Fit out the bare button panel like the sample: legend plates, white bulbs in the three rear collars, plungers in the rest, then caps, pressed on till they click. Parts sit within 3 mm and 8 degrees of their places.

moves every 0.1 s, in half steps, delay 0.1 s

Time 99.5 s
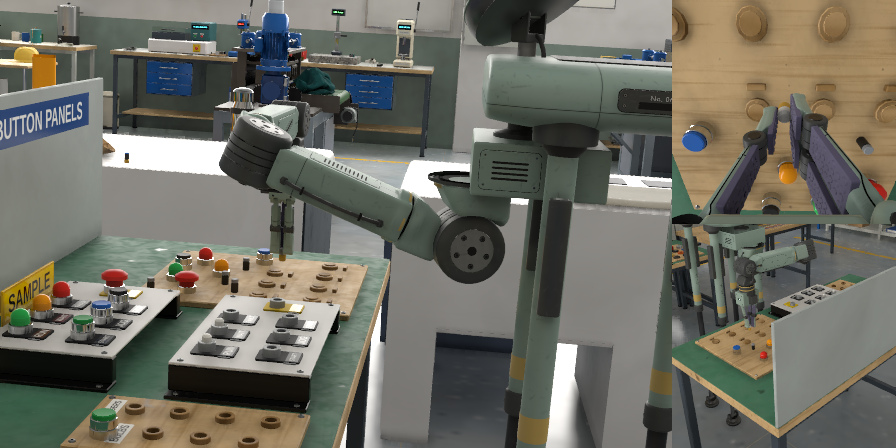C512 R474616745499600501489501401011e467559657

R483492386e519498388
R483494391
R483494391
R483492388
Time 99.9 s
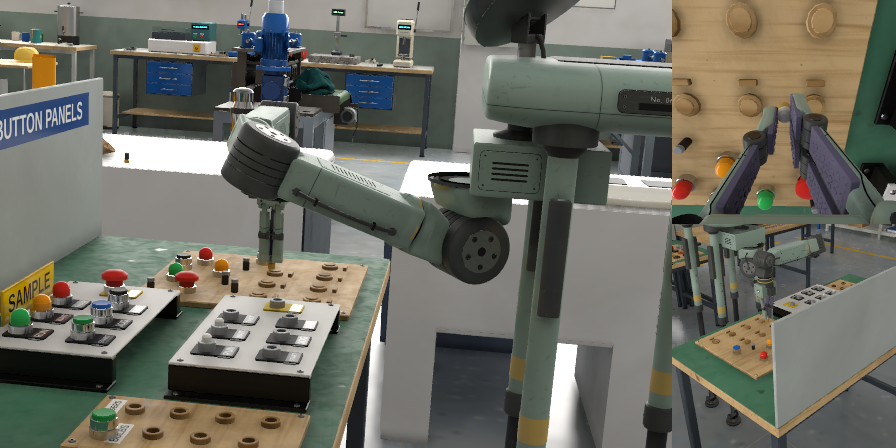C512 R470614721499600501489501401011e470558633

R483492386
R483494388
R483494388
R482492387
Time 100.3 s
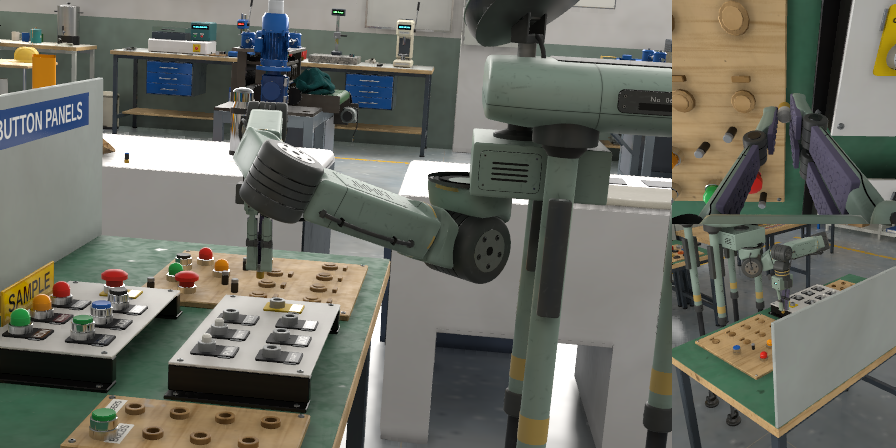C512 R467613696500600501489501401011e480562610

R482492387
R483492388
R483494391e579498432
R480494388e590482439
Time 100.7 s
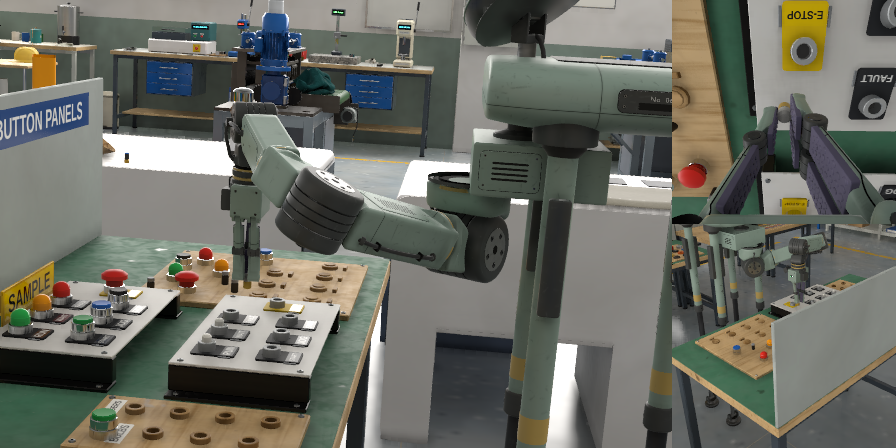C512 R463611672500600501489501401011e494568591

R484496396e577496452
R487502413e561508461
R491508441e545496477
R494512474e525482493
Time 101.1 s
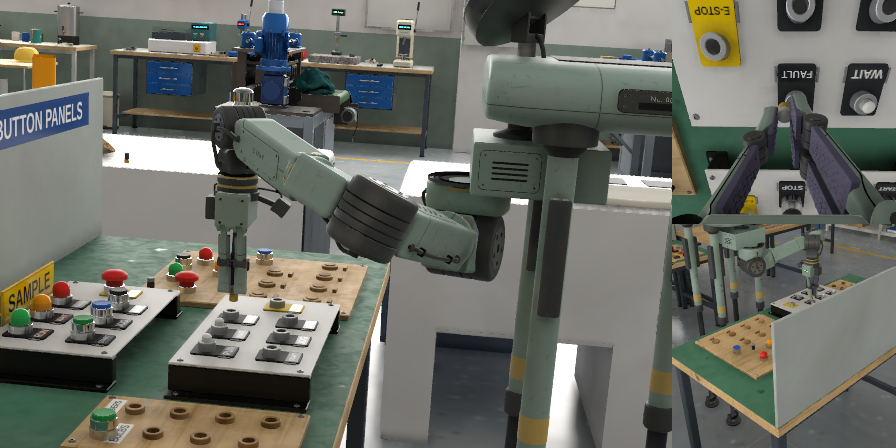C512 R460610653500600501489501401011e511567580

R498510494e511482501
hold
hold
hold
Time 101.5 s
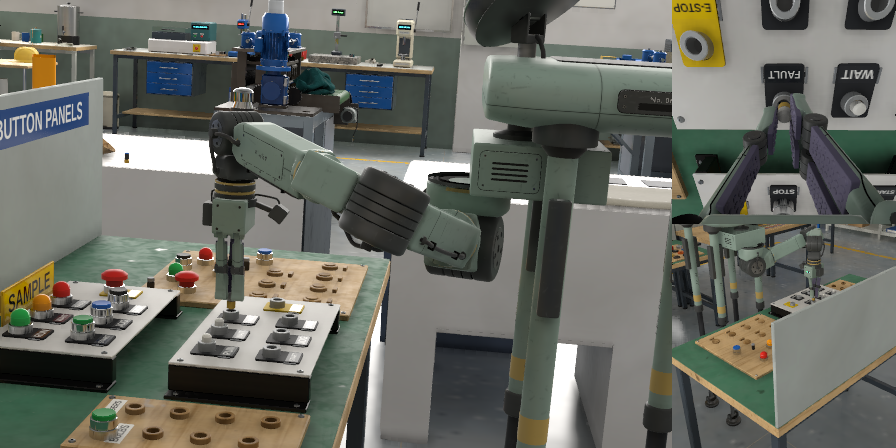C512 R460612649500600500489500401011e514564579

hold
R498502501
R498506501
R500508500
R501510502
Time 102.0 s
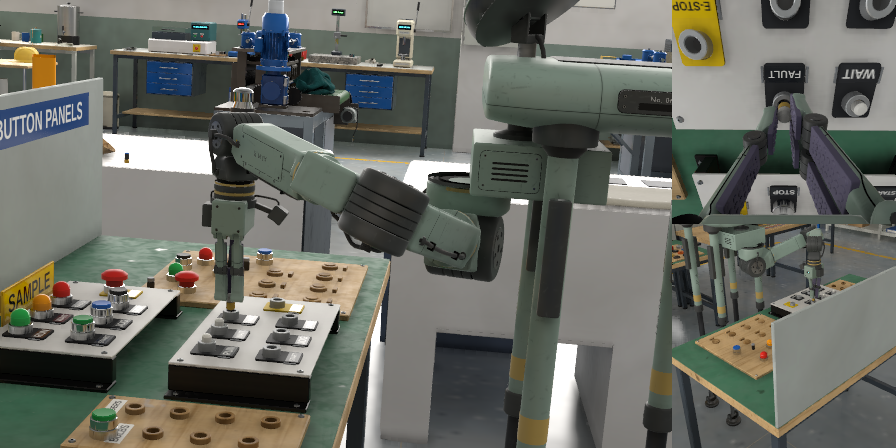C512 R460613649500600500489500401011e514565579

R501510502
R500510500
R500510500
R500510500
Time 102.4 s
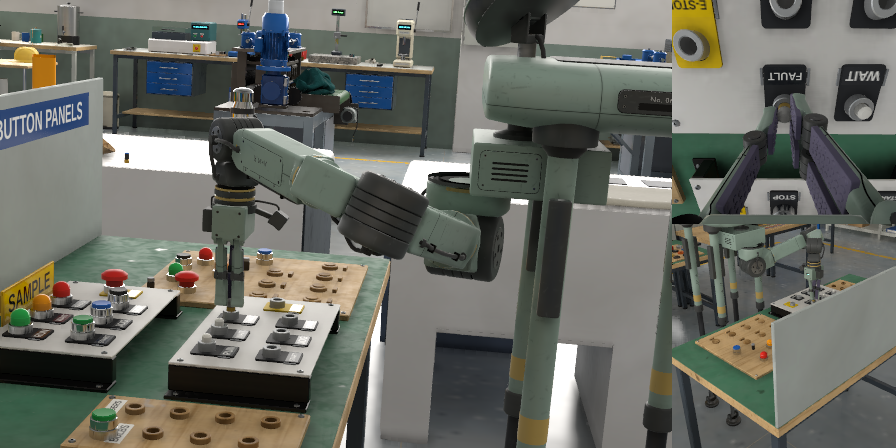C512 R460615650500600500489500401011e514566578

R500510500
R500508500
hold
hold
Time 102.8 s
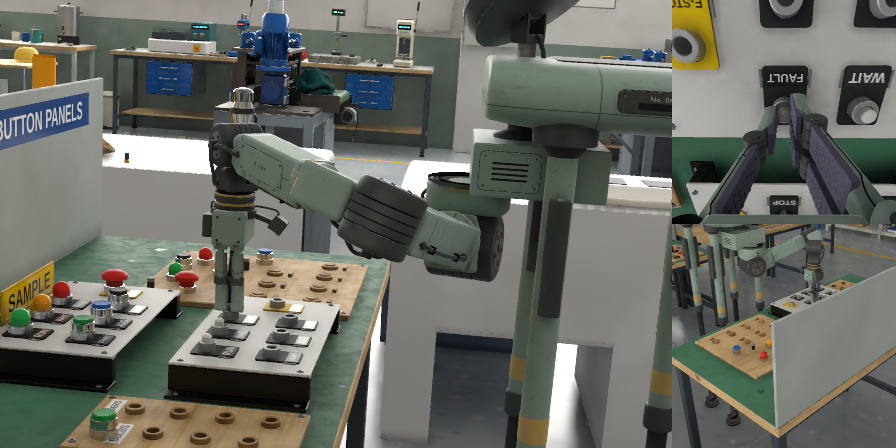C512 R460617650500600500489500401011e514567578

hold
R500500500500500500514
hold
hold
hold
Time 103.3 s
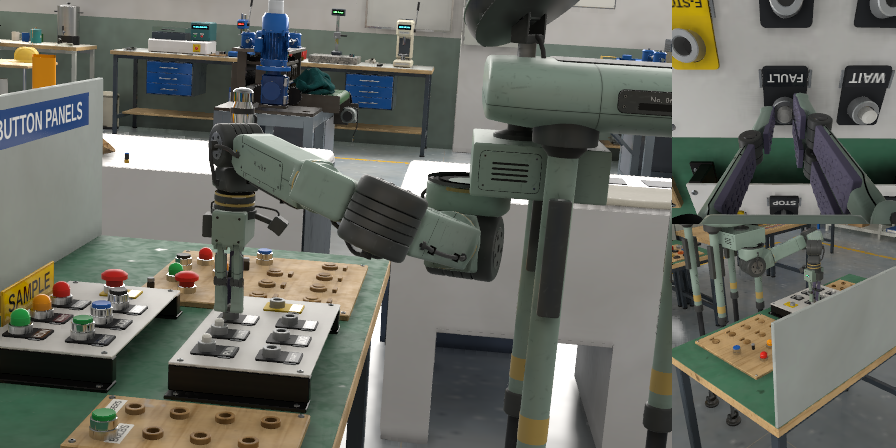C512 R460617650500600500489500401021e514567578

hold
hold
R500494500
R500484500
R497474515
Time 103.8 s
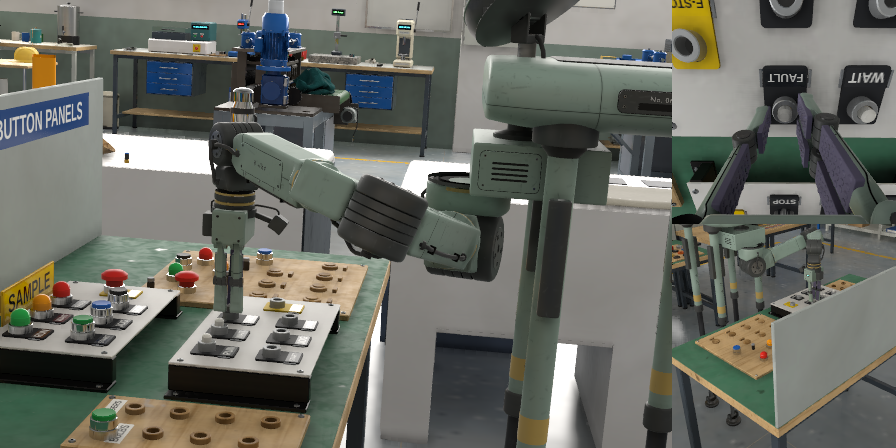C512 R460616650500600500489500401025e514567578

R496466544
R494472573
R493490595
R492508606
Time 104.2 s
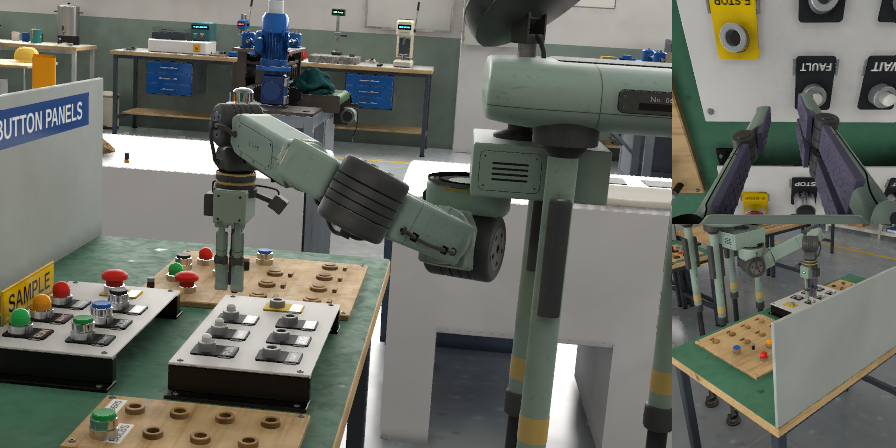C512 R459610661500600500489500401025e508562583

R491516611e424478571
R492518609e426486574
R492520609e419518575
R491520611e419526582
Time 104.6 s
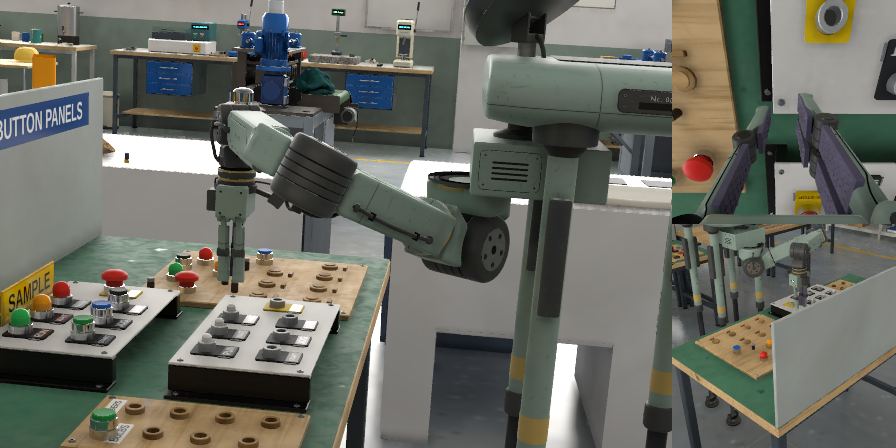C512 R457613685500600499489499401025e491557598

R492522609
R493520610
R492520606
R492520590
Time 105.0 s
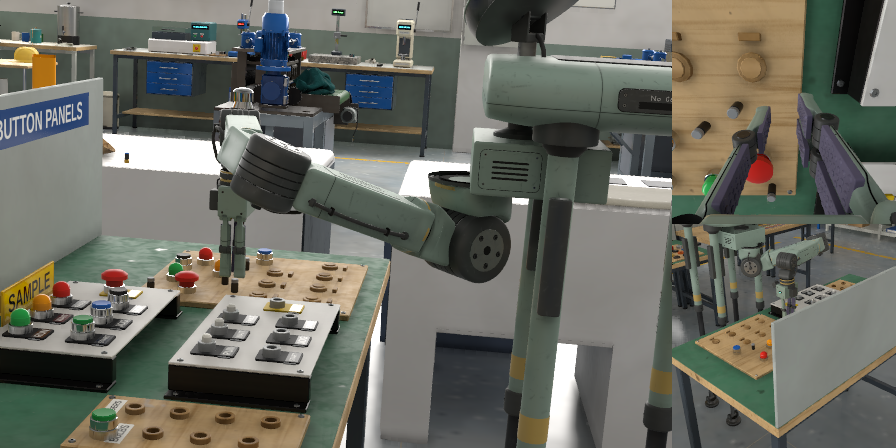C512 R455618709500600499489499401025e475561618

R495520565
R497514538
R497506515
hold
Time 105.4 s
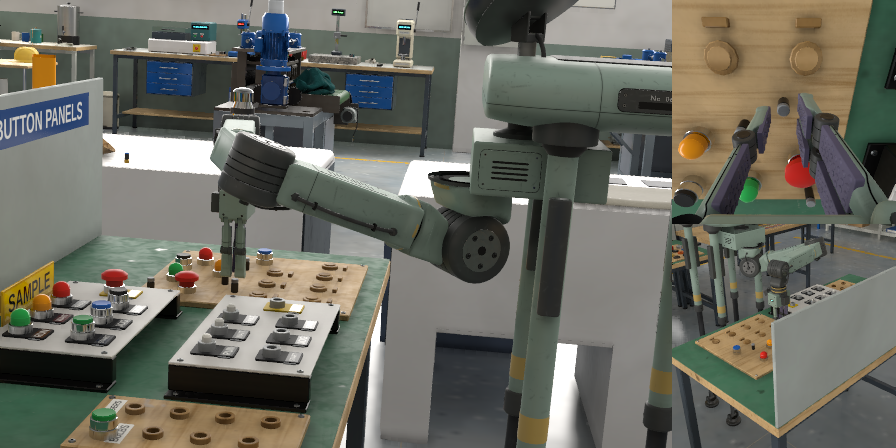C512 R454622721500600499489499401025e469562632

hold
hold
hold
R502510499
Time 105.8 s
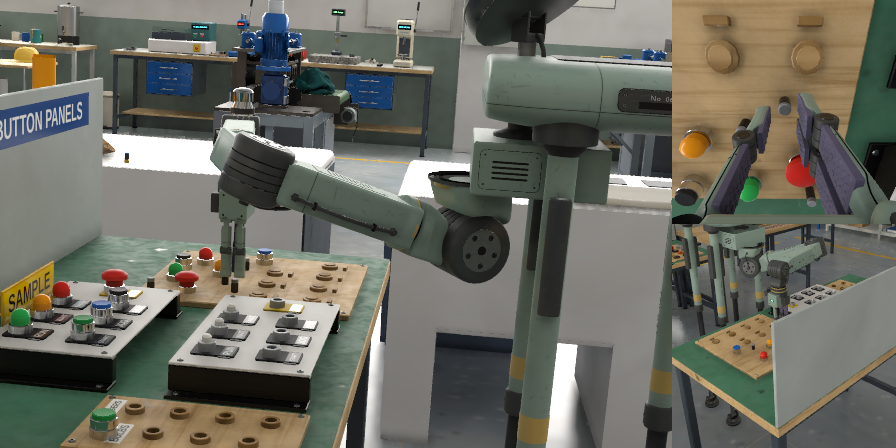C512 R454622721500600500489500401025e469562632

R502518499
R500522500
R500520500
hold
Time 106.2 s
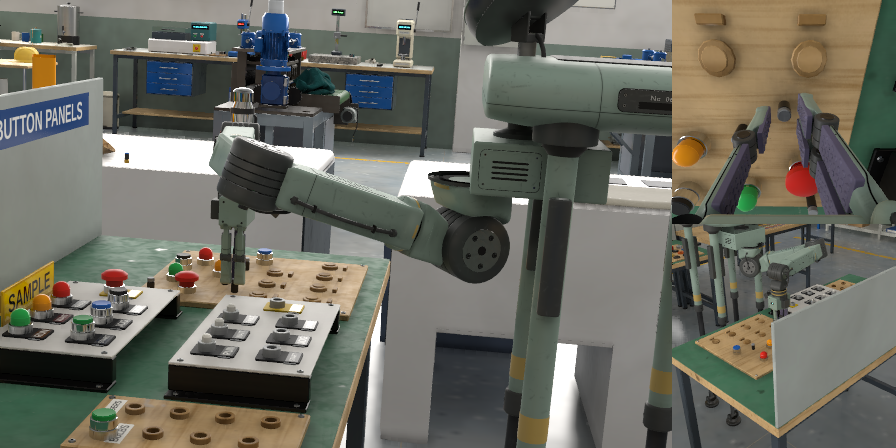C512 R454625721500600500489500401025e469563632

R500502500
R500500500
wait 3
R500500500500500500474
hold
hold
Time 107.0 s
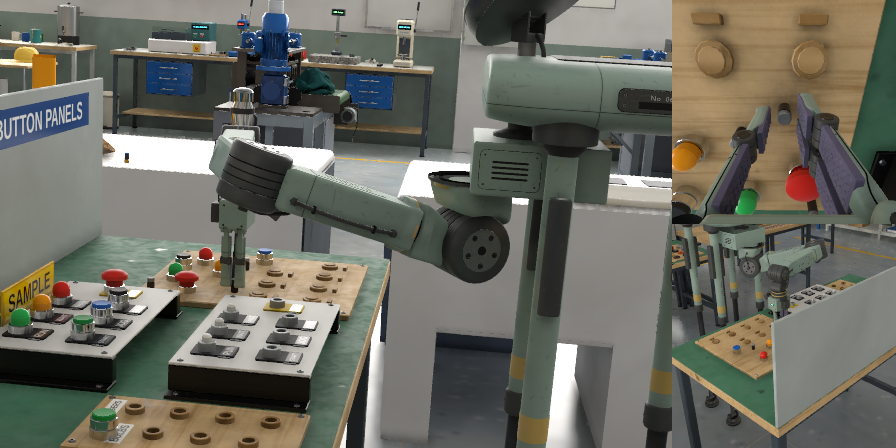C512 R454626721500600500489500401025e468564632

hold
hold
hold
hold
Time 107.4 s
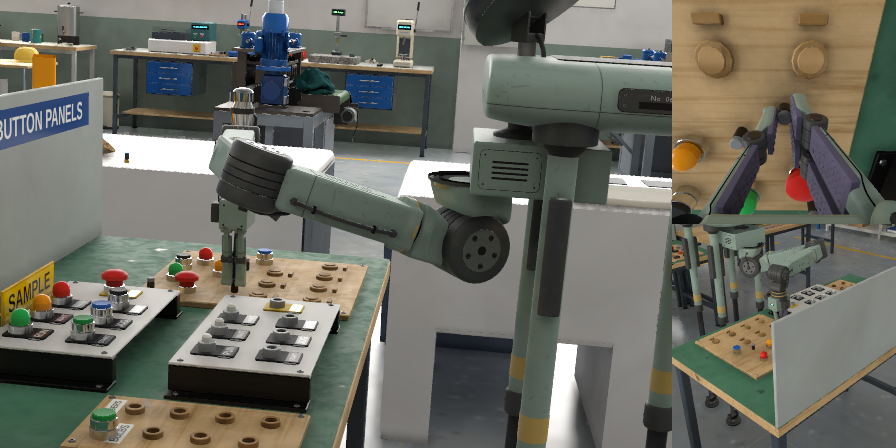C512 R454626721500600500489500401012e468564632

hold
R500494500
R500482500
R503470485
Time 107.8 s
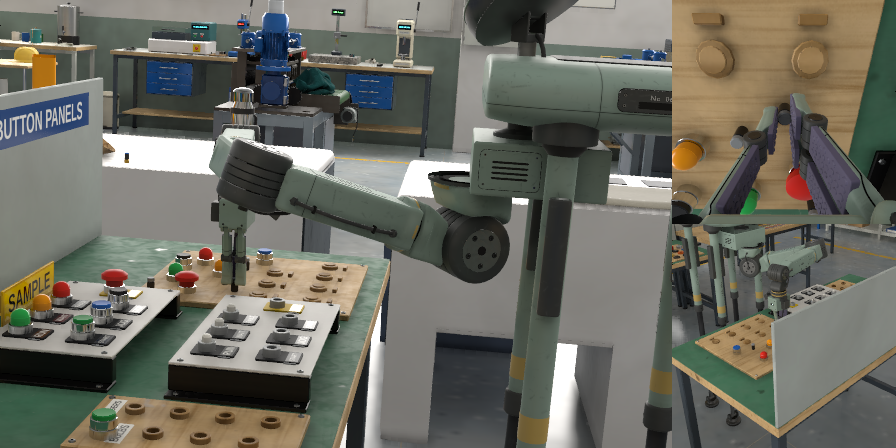C512 R454625721500600500489500401011e469564632

R509462460
R513464433
R519472411
R521482401
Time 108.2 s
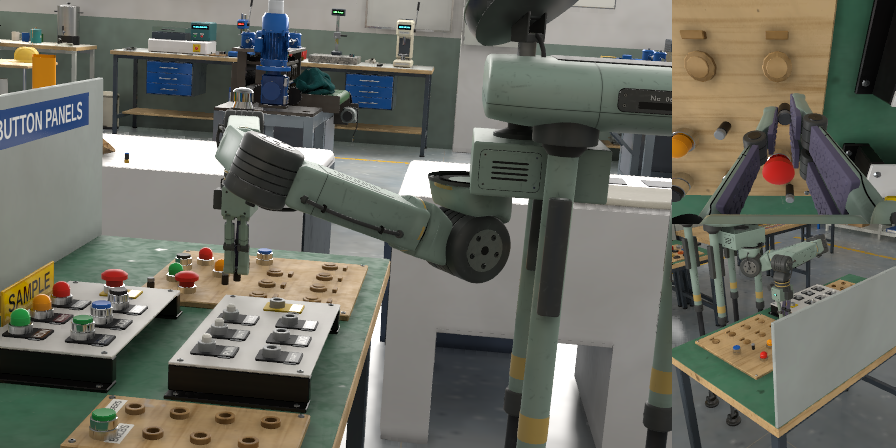C512 R457618711499600500489500401011e472561624

R523488400
R523490397
R522492396
R522492396
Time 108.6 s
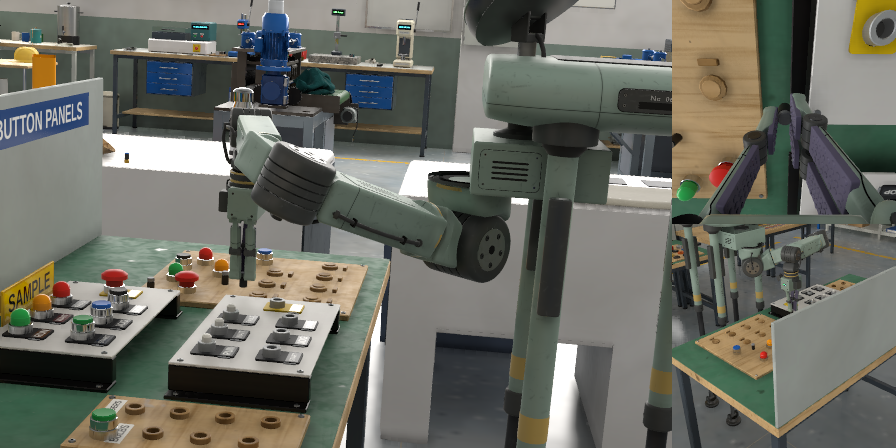C512 R462615689499600501489500401011e484561604

R522492396e579512422
R522492399e582512430
R522490396
R523490397
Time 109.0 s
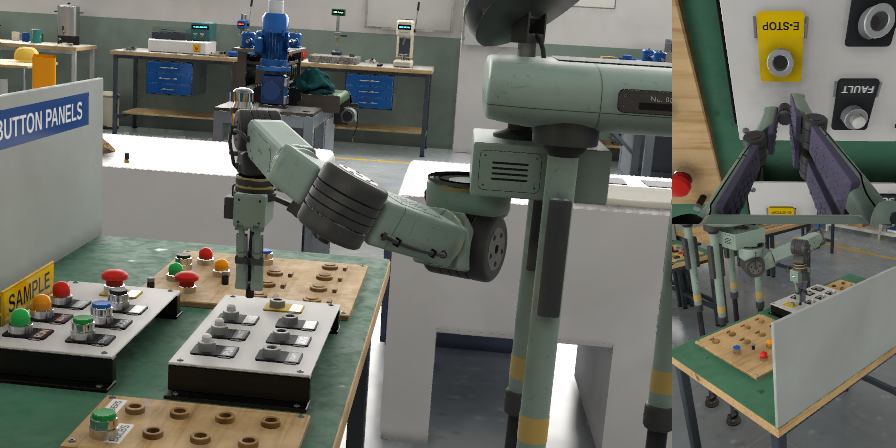C512 R466613666499600500489500401011e501565586

R522492399e597508449
R520492397e609490457
R520490397e605496465
R522490399e608488475
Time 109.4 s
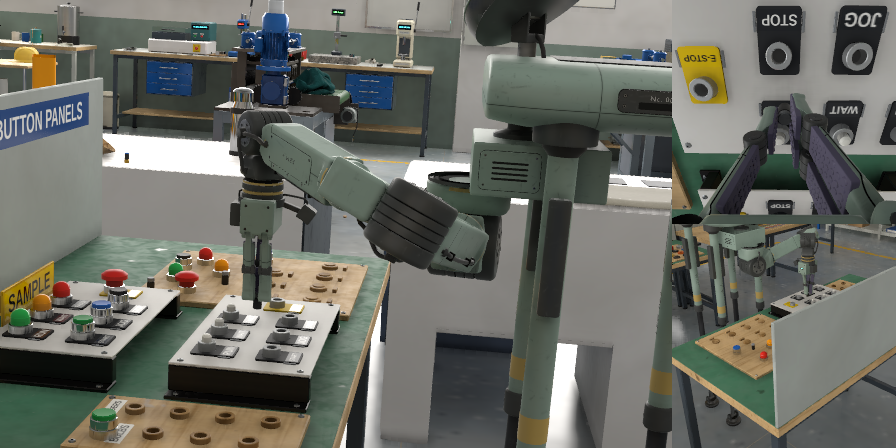C512 R471611644500600500489500401011e523567574

R522492396e606492482
R522492396
R523494397e581522489
R521500407e577498500
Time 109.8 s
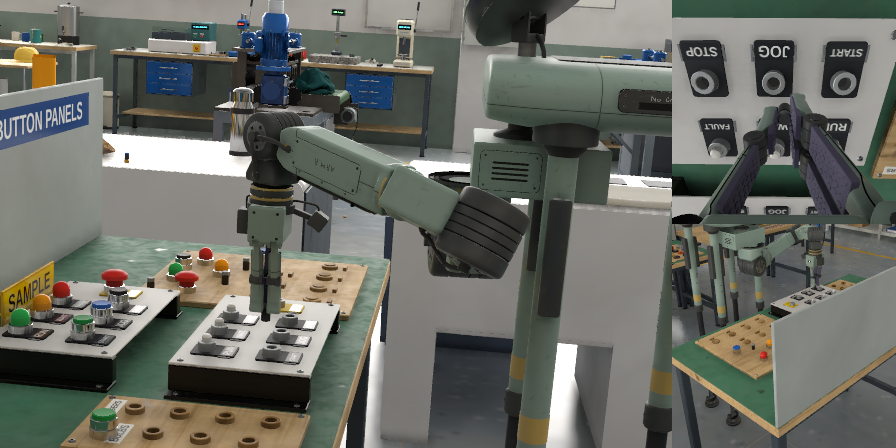C512 R476609622500600501488501401011e545568570

R516508424e564494503
R509514447e540502502
R504516476
R501512494
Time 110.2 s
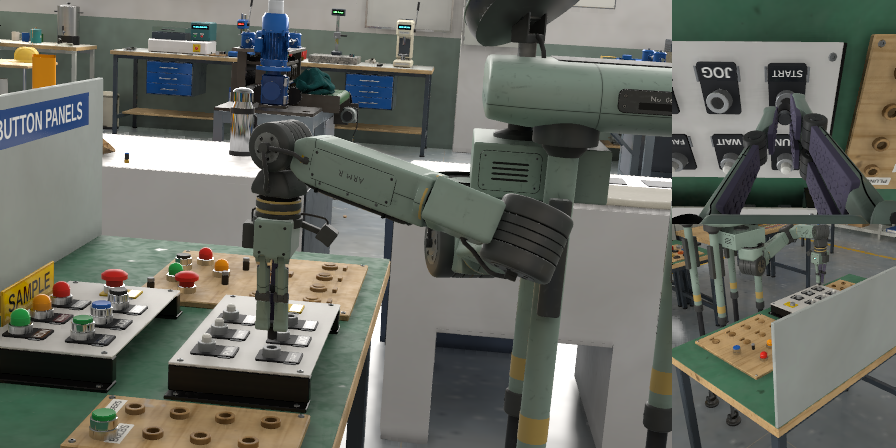C512 R479611607500600501489501401011e559569569

hold
R500500503
hold
hold
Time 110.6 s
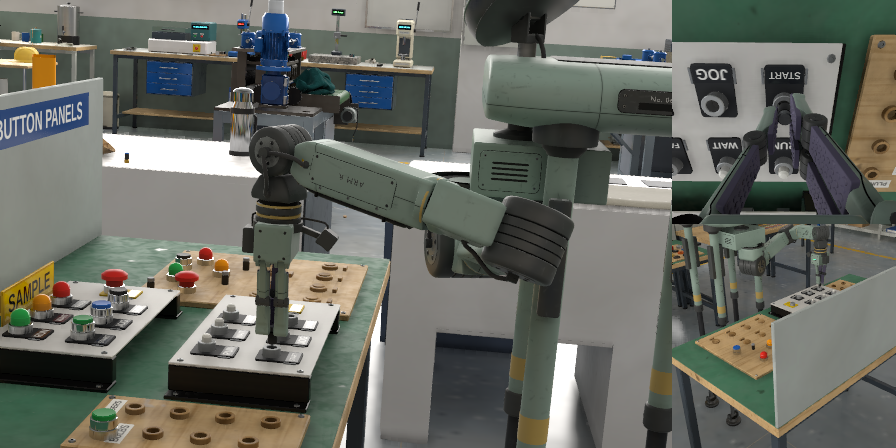C512 R479612607500600500489500401011e559570569

hold
R498502501
R498506501
R500510500
R500510500
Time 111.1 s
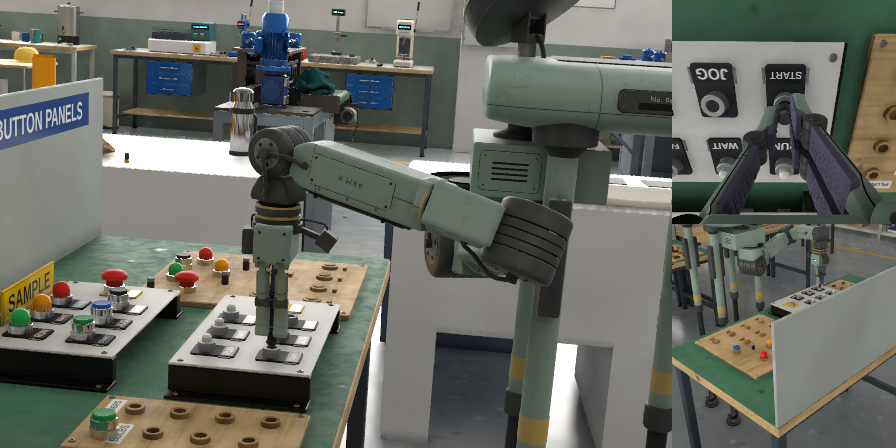C512 R479613607500600500489500401011e559570569

R500510500
R500510500
R500510500
R500510500
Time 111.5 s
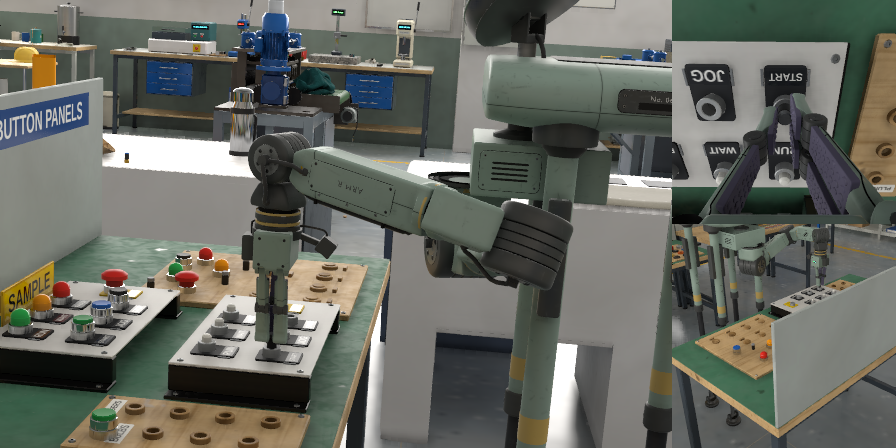C512 R479615607500600500489500401011e559571569

R500510500
R500508500
hold
hold
